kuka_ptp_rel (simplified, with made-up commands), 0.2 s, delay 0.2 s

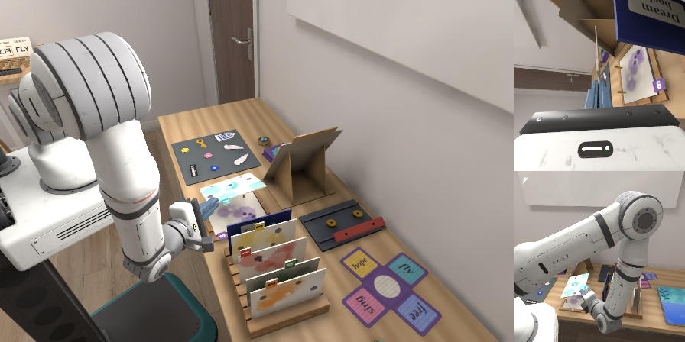R joints 89 61 134 75 75 60, 274 -237 125, 93 33 -19, -8 -32 -95, 2. Torso joints 602. Base. Camera -20 -722 669, 53 58 -62, 73 -69 -2

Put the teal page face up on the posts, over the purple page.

PTP_REL {A1 -0.37, A2 1.58, A3 -0.94, A4 0.74, A5 -0.04, A6 -0.62}
GRIP(0.3)
